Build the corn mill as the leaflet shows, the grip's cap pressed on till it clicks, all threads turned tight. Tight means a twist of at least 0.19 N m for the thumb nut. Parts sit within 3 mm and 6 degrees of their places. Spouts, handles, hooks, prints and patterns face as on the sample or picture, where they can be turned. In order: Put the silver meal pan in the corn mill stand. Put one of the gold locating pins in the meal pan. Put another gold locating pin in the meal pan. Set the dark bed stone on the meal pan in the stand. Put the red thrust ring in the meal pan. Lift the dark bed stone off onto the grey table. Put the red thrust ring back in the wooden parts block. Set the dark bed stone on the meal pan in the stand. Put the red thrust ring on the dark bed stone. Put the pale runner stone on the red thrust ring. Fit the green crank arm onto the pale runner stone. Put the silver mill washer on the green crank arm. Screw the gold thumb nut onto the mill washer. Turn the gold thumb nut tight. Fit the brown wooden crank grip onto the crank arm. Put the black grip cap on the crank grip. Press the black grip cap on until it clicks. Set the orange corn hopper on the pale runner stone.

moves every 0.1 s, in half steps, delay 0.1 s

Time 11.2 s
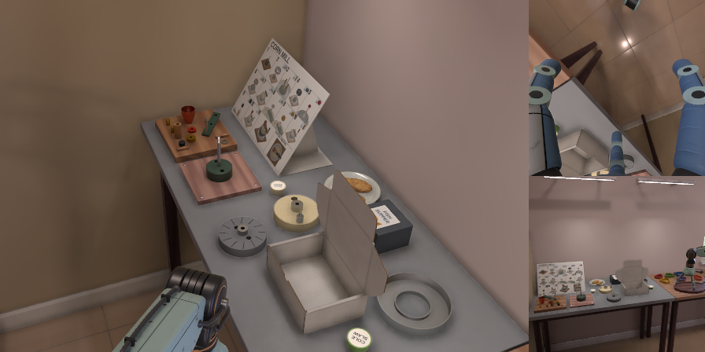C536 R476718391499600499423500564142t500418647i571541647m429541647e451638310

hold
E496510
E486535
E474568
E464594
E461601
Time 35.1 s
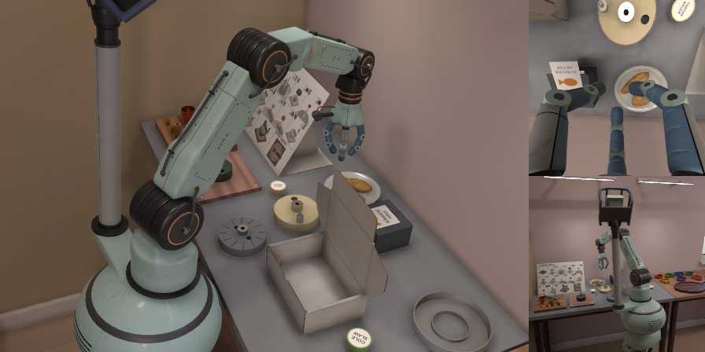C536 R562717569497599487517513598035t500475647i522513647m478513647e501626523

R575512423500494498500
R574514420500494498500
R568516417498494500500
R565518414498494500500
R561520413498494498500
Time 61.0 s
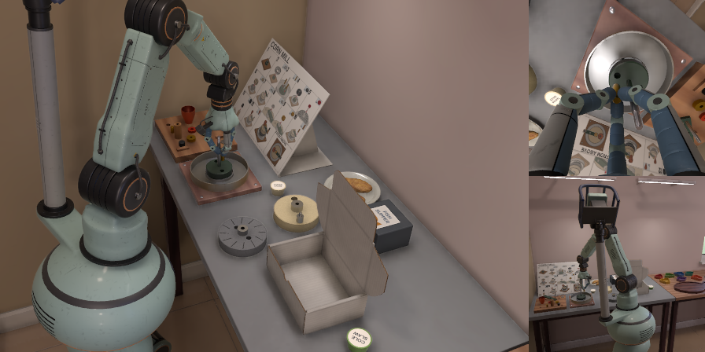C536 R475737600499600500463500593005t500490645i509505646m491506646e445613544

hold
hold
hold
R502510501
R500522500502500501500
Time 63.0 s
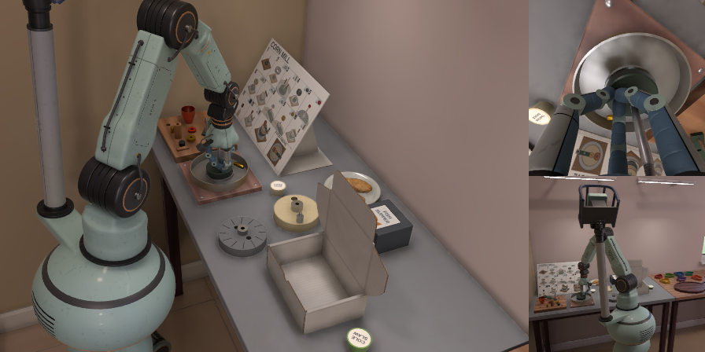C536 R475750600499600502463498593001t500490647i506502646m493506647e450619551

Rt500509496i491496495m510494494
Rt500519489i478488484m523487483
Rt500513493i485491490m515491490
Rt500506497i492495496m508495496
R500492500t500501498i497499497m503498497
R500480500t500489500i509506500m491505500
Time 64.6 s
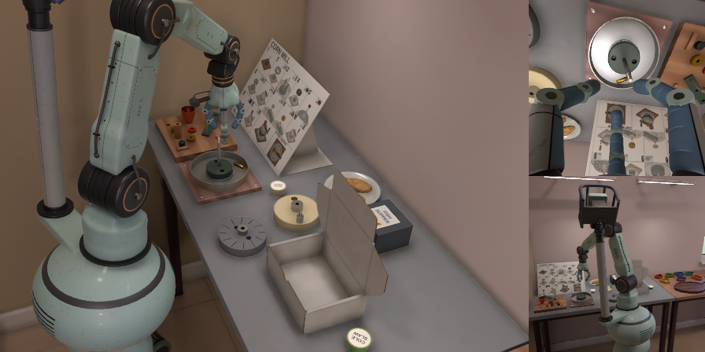C536 R477718603501600505502495600048t500468646i528516647m472516647e440609535

R511502515507564499500
R511500515509564499500
R512500514508564501500
R512500514508564501500
R513500514508564501500
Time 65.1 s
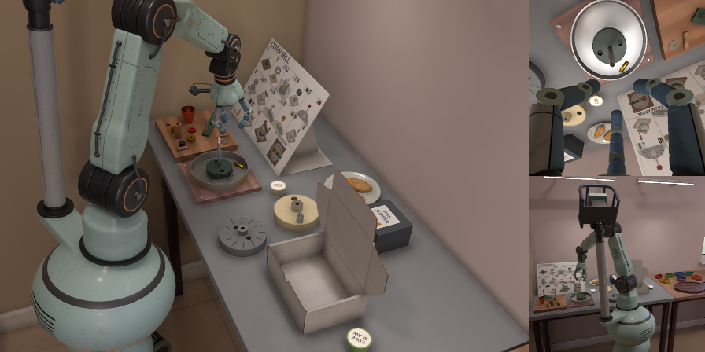C536 R481718607506599508559490580048t500468646i528516647m472516647e441609537

R513500514511564500500
R512500514513564501500
R509500515512564503500
R511500515512564503500
R513500514512564503500
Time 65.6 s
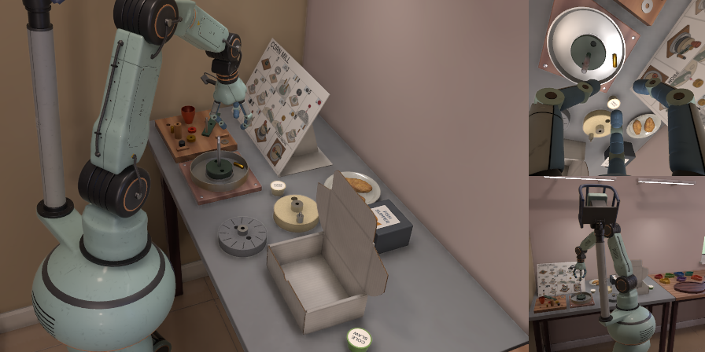C536 R484718611512599512596485525048t500468646i528516647m472516647e442610538

R512516514514562504500
R512538514514560504500
R508566512509548504500
R505590509507530503500
R503598503504514500500
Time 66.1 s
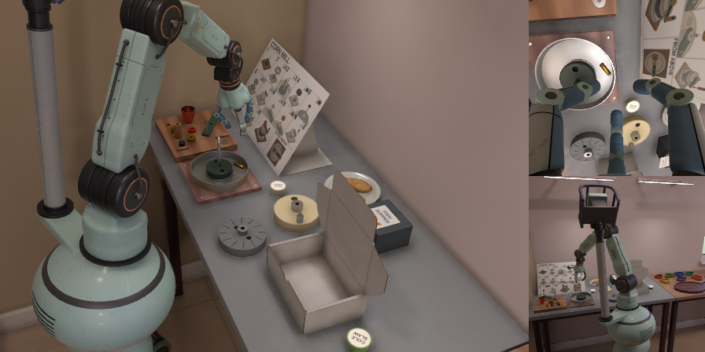C536 R487728615516598515595489472048t500468646i528516647m472516647e446615546

R502590501
R500568500
R498544499500500500500
R498520499
hold
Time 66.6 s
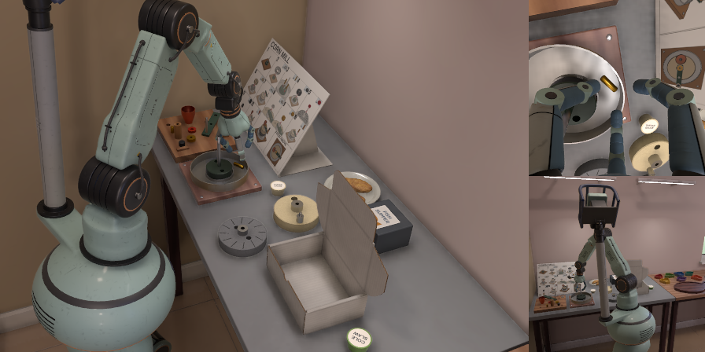C536 R487747615517597515594489468048t500468646i528516647m472516647e450620554

hold
R504508502499498502500
R505518504499496502500
R505522504497496501500
R503522503
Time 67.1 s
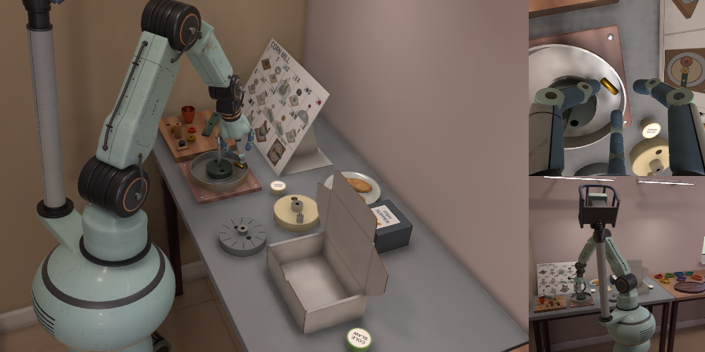C536 R488749615516598515595490470048t500468646i528516647m472516647e452622556

R503520503
R503518503500498500500
R503518503
R503518503
R504518502
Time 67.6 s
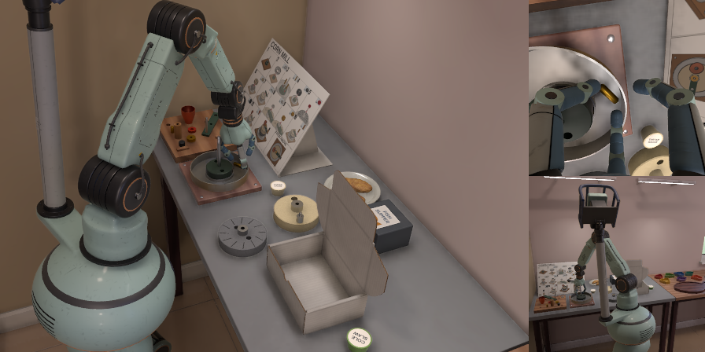C536 R489755616515598514595490472048t500468646i528516647m472516647e454625559

R504514502
hold
Rm501501500
Rm501502500
Rt500501500
Rt500507500m505499501
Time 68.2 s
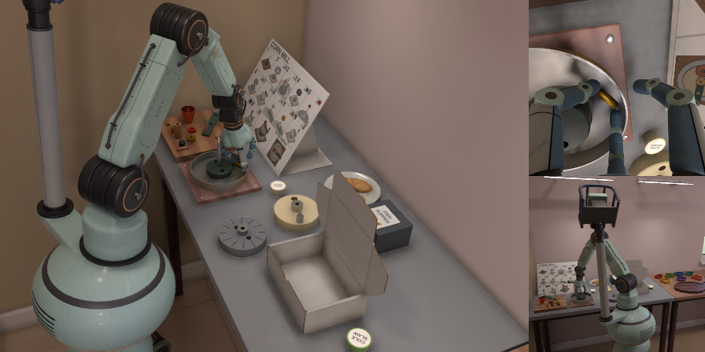C536 R489757617515598514595489471048t500468646i528516647m472515646e455627561

Rt500507501
Rt500508500
R501504503t500503500
Rt500502499
Rt500502498
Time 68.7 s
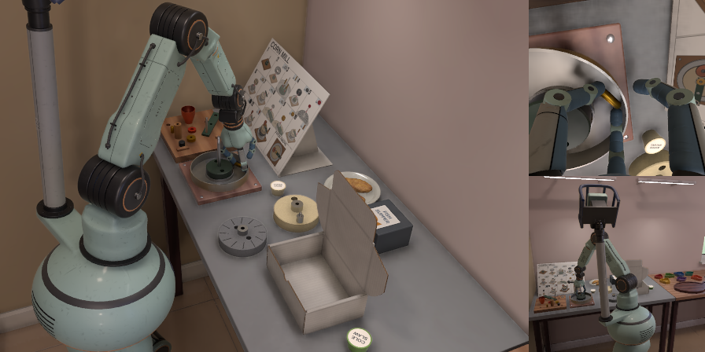C536 R489757617515598514595489472042t500474647i528516647m475514647e455627561

Rt500502497
Rt500502497
hold
Rt500502500
Rt500503501
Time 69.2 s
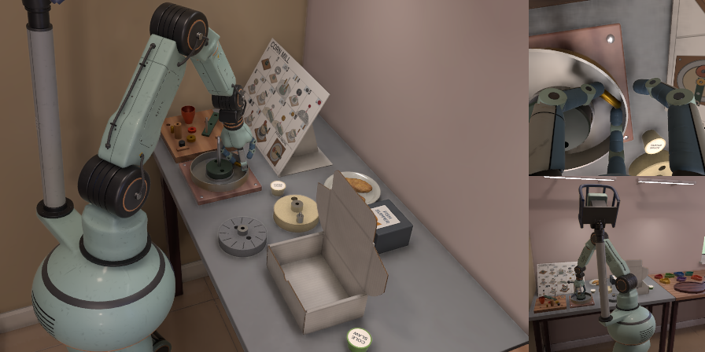C536 R489757617515598514595489472042t500473645i528516647m476513647e455627561

Rt500504502
Rt500505502
hold
R502504501t500504500
R502504501500500500500t500503498
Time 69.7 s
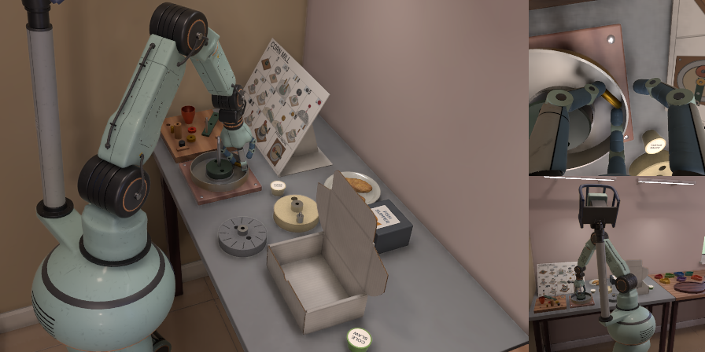C536 R489757617515598514595490472042t500475648i528516647m475514648e455627561

Rt500500497m503499500
R498502504t500497497
R494500508t500497497
R489500511
R487500510t500501500
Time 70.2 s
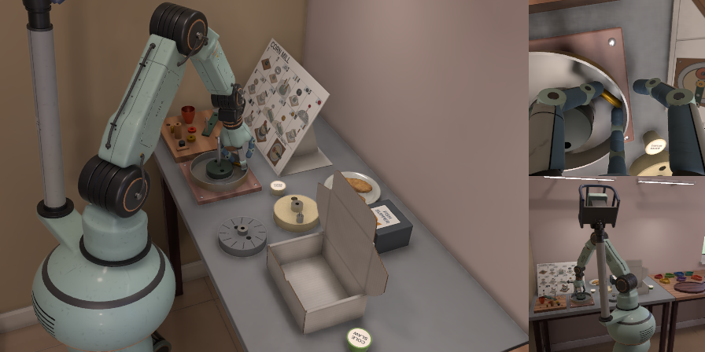C536 R488757618515598514595490471043t500472645i528516647m476514648e455627561

R489494506t500502502
R490488502
R494486499
R496488498
hold
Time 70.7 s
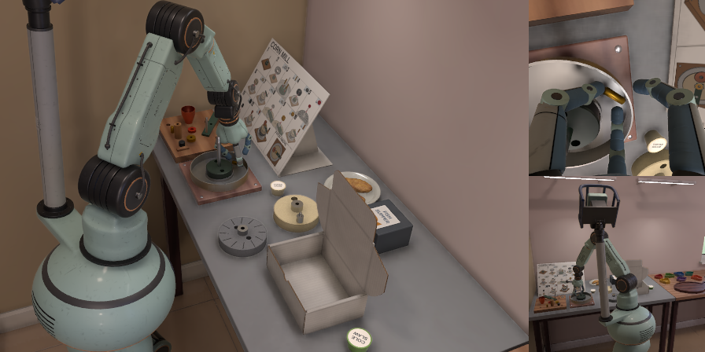C536 R486755619515598514595490472041t500473647i528516647m478514648e453626561

R500498500
hold
hold
R503496499500504500500t500494500i501500500m494503499
R503492499500508500500
R506494496497514501500t500495500
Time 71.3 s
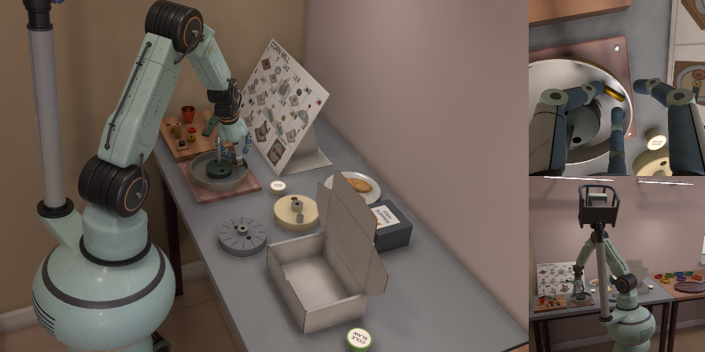C536 R486753619515598514594490469046t500469647i528516647m474515647e452625560

R509498495497522501500
R509498493496530498500
R510498491496532498500
R511498494496532498500
R511498494496532498500
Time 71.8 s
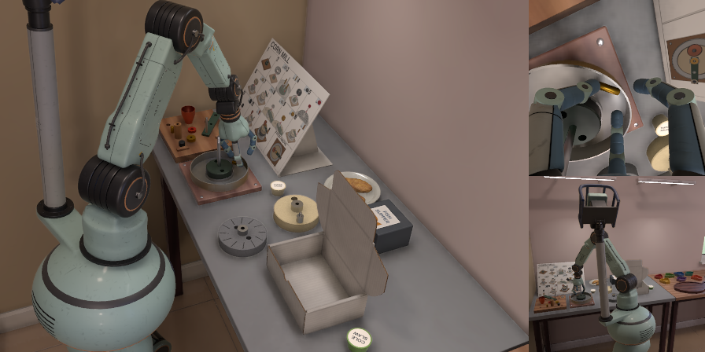C536 R489753616518598506583488445050t500467647i528516647m472517647e452626561

R509500495498526499500
R508500497498518499500
R503508497498510499500
R502516496
R501514494
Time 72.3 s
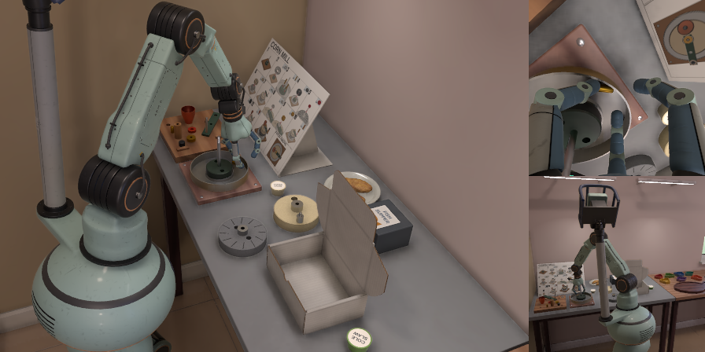C536 R490754615520598502573486434050t500467647i528516647m472517647e453627562

R503506488
R504502486
R504500486
R502500486
R500500485
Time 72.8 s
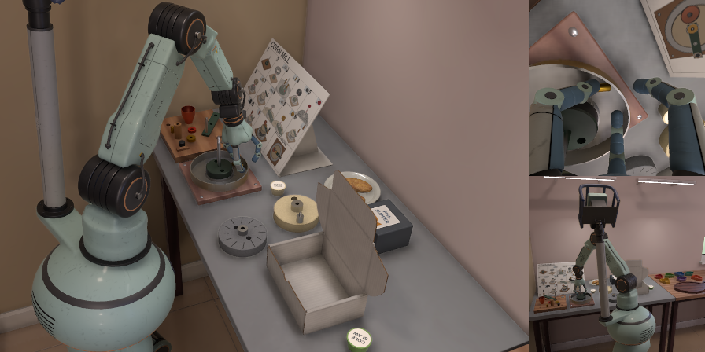C536 R491755612520598502574486434050t500467647i528516647m472517647e454627561

R500500485
R502500486
R501500487
R500500489
R501500494
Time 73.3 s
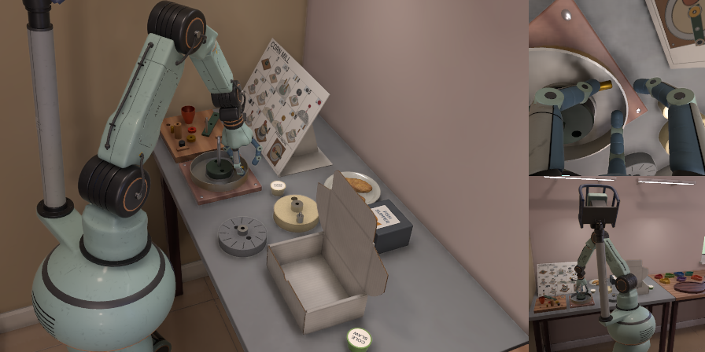C536 R491755608520598502574486434050t500467647i528516647m472517647e454625560

hold
hold
R498502499500504500500
R499502497501510503500
R499500497504518506500
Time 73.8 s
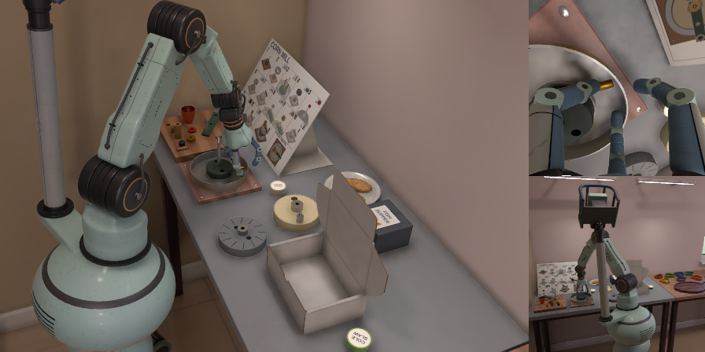C536 R491755608520598501572487432050t500467647i528516647m472517647e454625559

R496500498505526509500
R494502498504532511500
R495502496504534511500
R499502497505534509500
R503502497504536506500
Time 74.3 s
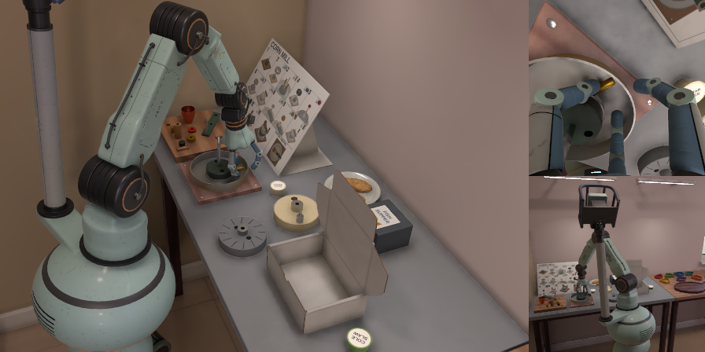C536 R490755607512599501552495415050t500467647i528516647m472517647e455625559

R511502496503532503500
R513502495504526502500
R508502491502522501500
R504502486502516501500
R501500483502514501500
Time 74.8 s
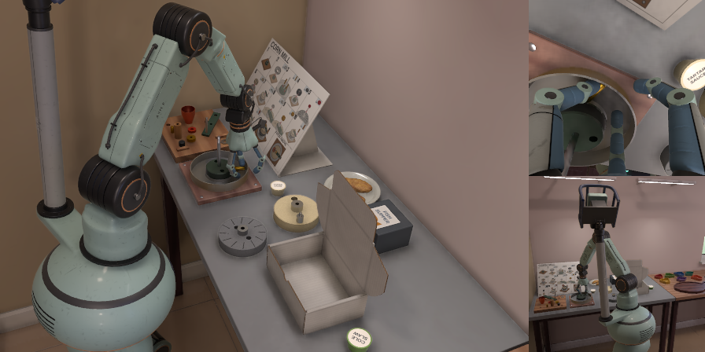C536 R492756605510600501528498404050t500467647i528516647m472517647e457626558

R499500482502512501500
R496500483500510500500
R496502483500508500500
R496500483500508500500
R494500482500508500500
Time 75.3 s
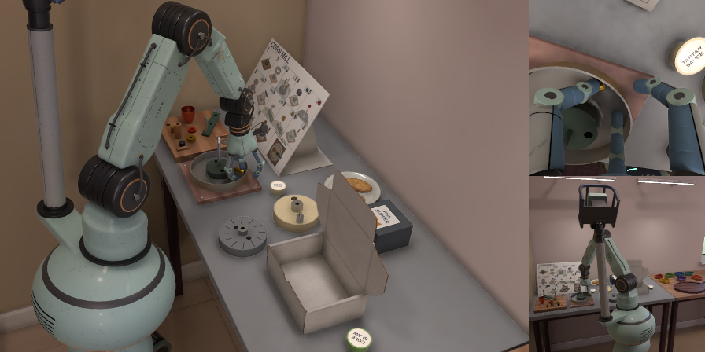C536 R491756600509600501518500402050t500467647i528516647m472517647e457624556

R494500484500508500500
R493500486500508500500
R489502485502508501500
R488502486502508501500
R489500491500508500500
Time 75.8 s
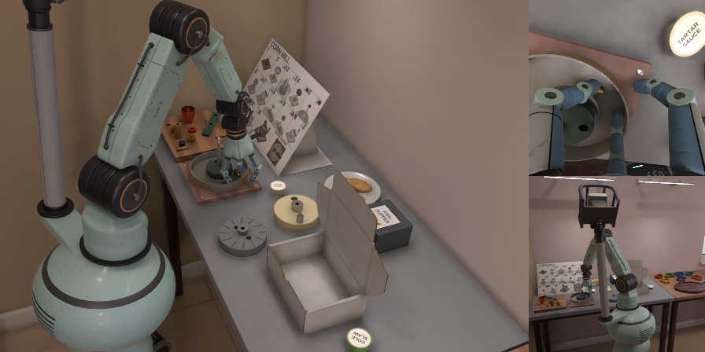C536 R489756596509600502510501401050t500467647i528516647m472517647e456623554

R490500493500508500500
R493500495
hold
hold
hold
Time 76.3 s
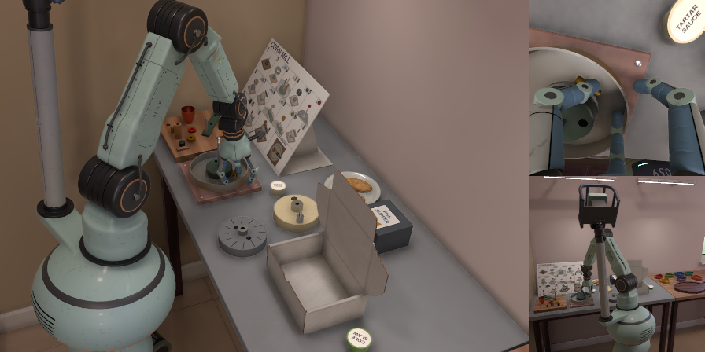C536 R487756595510600501506501400050t500467647i528516647m472517647e455622553

R502490501t500498500i502501500m498501500
R506482502500498500500
R506486507499490502500
R503494512498484504500
R504496521498476506500
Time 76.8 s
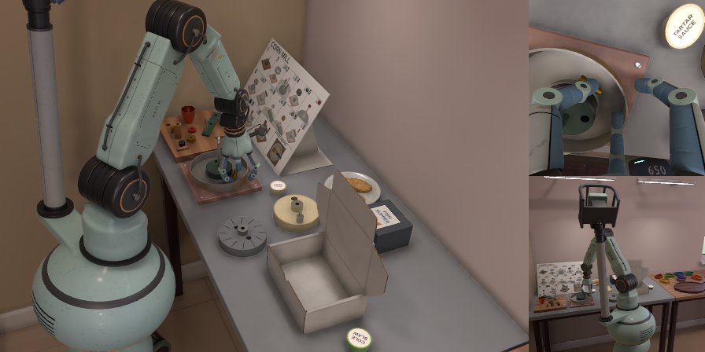C536 R488754596508600501513500401054t500465647i530517647m470518647e455621552

R502498525497470507500
R502500527496468509500
R502500525499468508500
R504500521499476506500
R503502514500482504500
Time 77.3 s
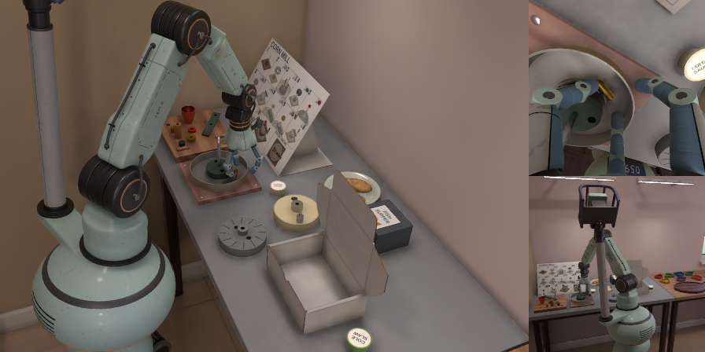C536 R489753602501600500538500407054t500465647i530517647m470518647e457624555

R499508508499490502500
R498516504
R499520502
R500516500
hold
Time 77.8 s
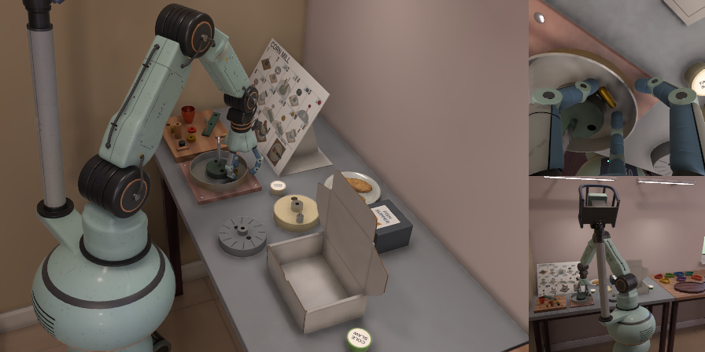C536 R489757604500600500543500410054t500465647i530517647m470518647e458626558

R498502499
hold
R500500500
Rt500508500m506496500
Rm504498501
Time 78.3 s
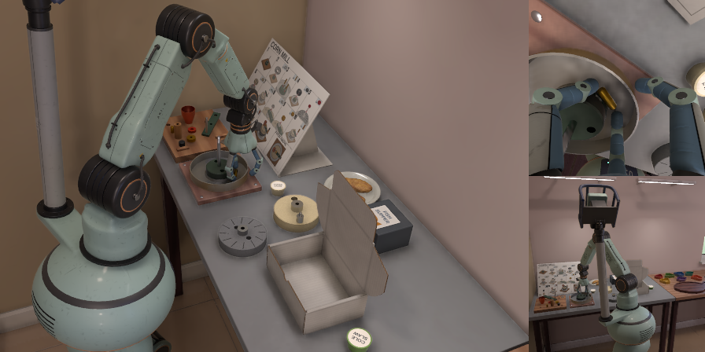C536 R488757604500600500543500410053t500466647i530517647m470518647e459627558

Rm504498501
Rm505497501
Rt500501500m505497500
Rt500502500m505496500
Rt500503499m506495499
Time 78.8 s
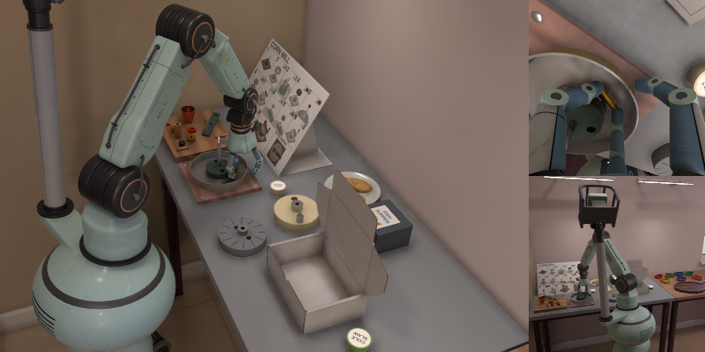C536 R488757604500600500543500410045t500472647i530517647m476515649e459627558

Rt500505499
Rt500506499
Rt500507498
hold
hold
hold
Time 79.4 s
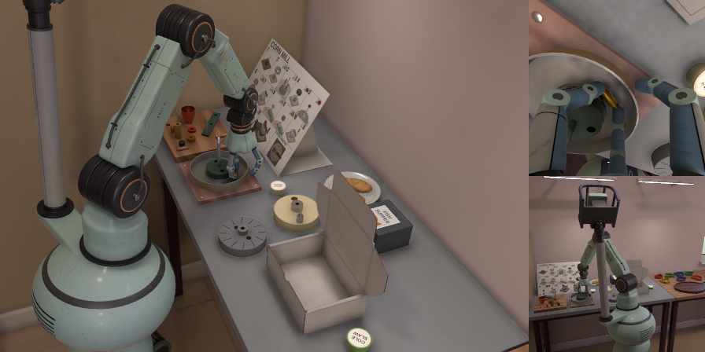C536 R488757604500600500543500410043t500474647i530517647m477515649e459627558

R500502500
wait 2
R500498500
R500494500
R500490500
R500490500
R500490500t500494502
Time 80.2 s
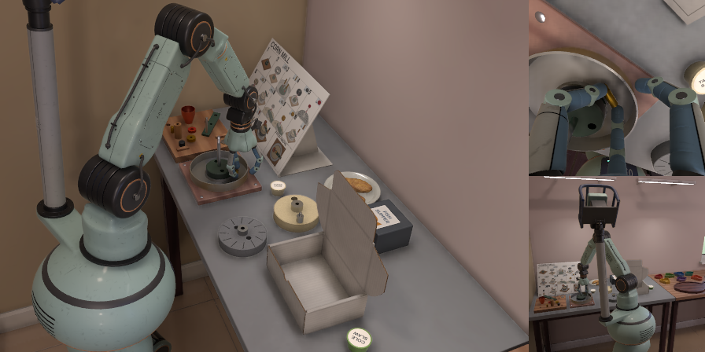C536 R488756604500600500543500410038t500478645i530517647m480512648e458626558

R500490500t500492502
Rt500495501m501499500
Rt500500499
Rt500502500
Rt500501500
Rt500494500i498499500m490507499
Rt500493500i499500500m489507499
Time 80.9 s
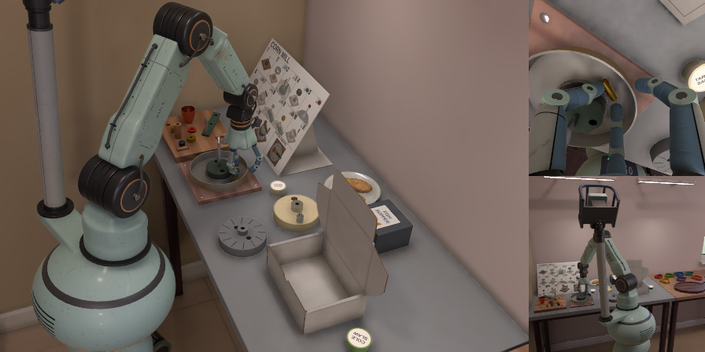C536 R488754604500600500543500410039t500473647i530517647m482510648e457625557

Rt500494500
hold
hold
Rm499501500
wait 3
R503500503497502501500
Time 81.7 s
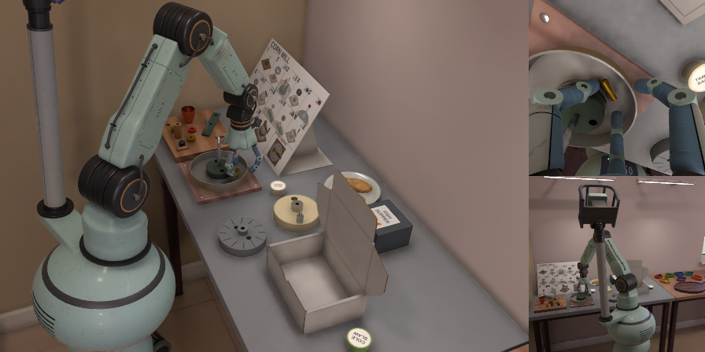C536 R488754604500600500543500410052t500466647i529517647m471517647e457625557

R504500506495506502500
R504502506495508502500
R504504506495508502500
R503510503
R502516501498502499500
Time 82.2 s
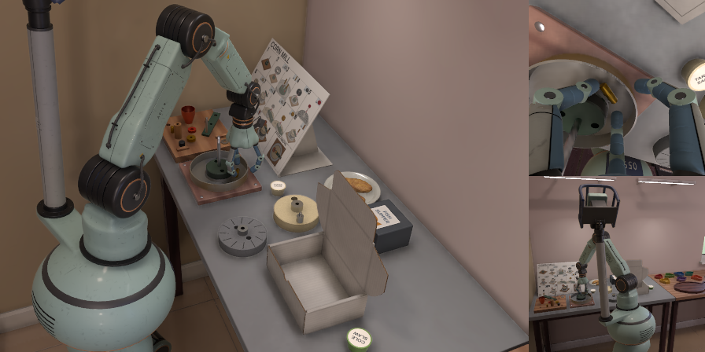C536 R489755605498600496538497408052t500466647i529517647m471517647e459627559

R500516500
R500514500
R500508500
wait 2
Rm504498501
Rt500508500
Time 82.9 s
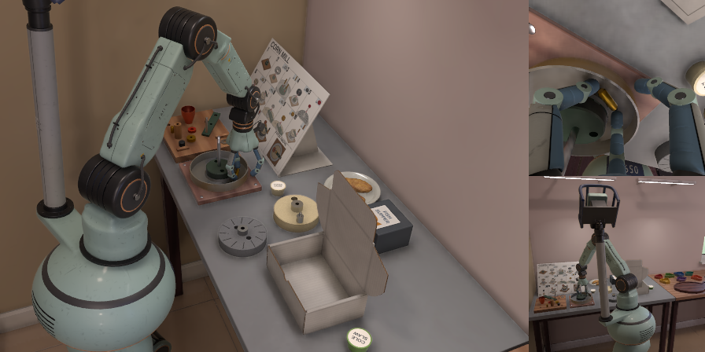C536 R489758605498600495538496408052t500466647i529517647m471517647e460629561

Rm504498501
Rm505497500
Rt500503500m506496500
hold
Rm505495500
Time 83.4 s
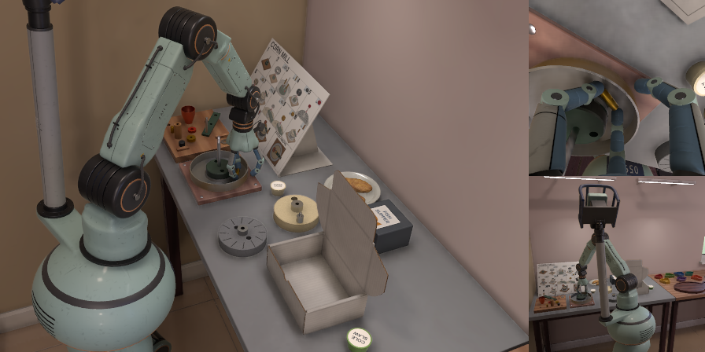C536 R489758605498600495538496408044t500473647i529517647m476515648e460629561

Rm506494499
hold
hold
R500500500m504495499
hold
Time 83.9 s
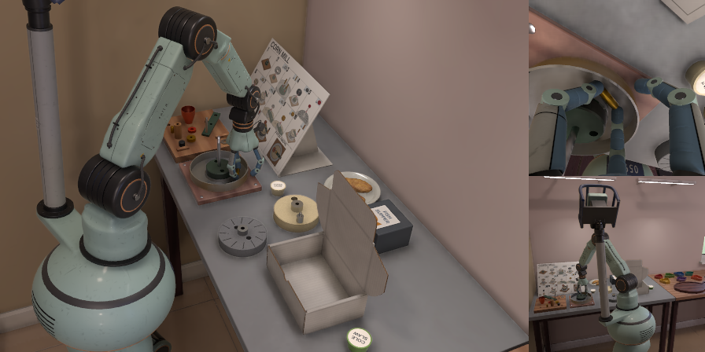C536 R489758605498600495538496408043t500472647i529517647m477514649e460629561

Rt500504499
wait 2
Rt500503498m504497500
Rt500505497m507495498
R500500500t500506497
Rt500508497m506495498
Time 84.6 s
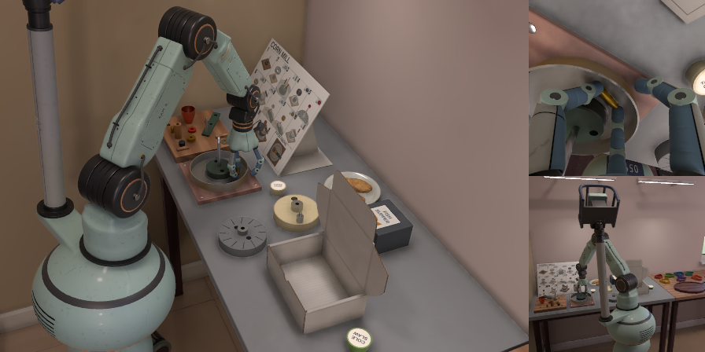C536 R489758605498600495538496408043t500472646i529517647m478515650e460629560

Rt500509497
Rt500509498
Rt500509499
hold
hold
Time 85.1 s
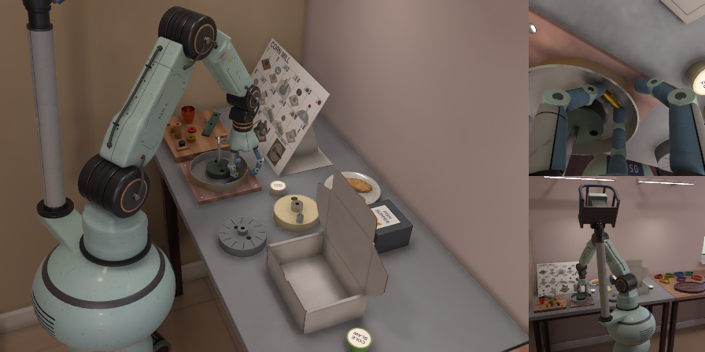C536 R489758605498600495538496408042t500475647i529517647m479517650e460629560

hold
hold
R500496500
R500492500
R500490500
R500488500
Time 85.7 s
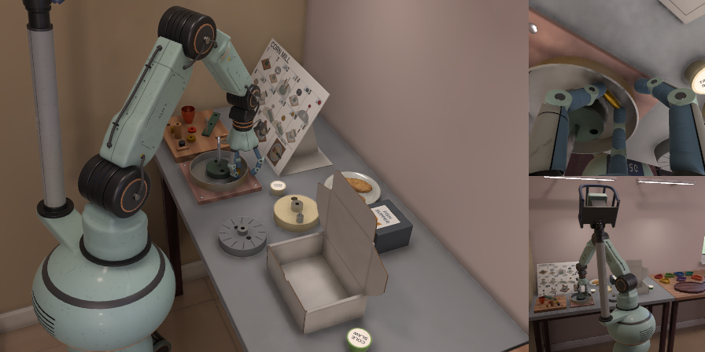C536 R489757605498600495538496408042t500476647i529517647m478517650e459628560

R500488500
R502490501
R502494501
R500498500
hold
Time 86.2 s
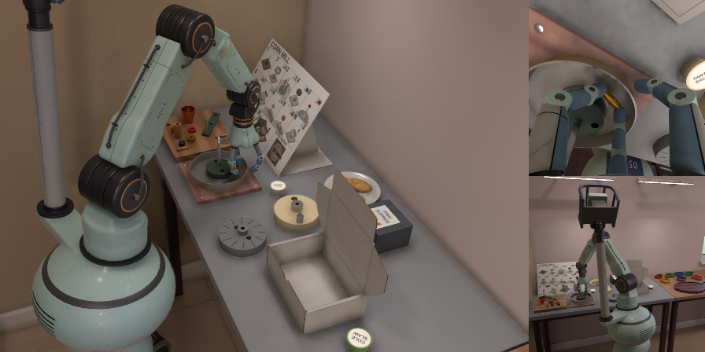C536 R490754605498600495538496408042t500476647i529517647m478518650e459627559

hold
R500490500
R500480500
R500474500
R500470496
R505478474500502500500
